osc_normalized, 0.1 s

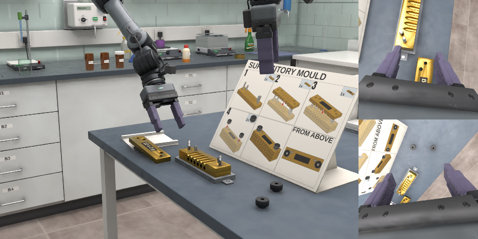R 315 -468 316, 14 -1 -99, -73 -67 -10, 94. L 268 -116 103, 1 -64 -77, -100 -1 -1, 64. Base. Camera -339 -1195 438, 49 83 -25, 86 -51 0

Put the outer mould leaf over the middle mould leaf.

[0.000, 0.000, 0.000, 0.000, 0.000, 0.000, -1.00, -0.044, 0.131, 0.001, -0.014, 0.000, -0.006, -0.35, 0.000, 0.000, 0.000]
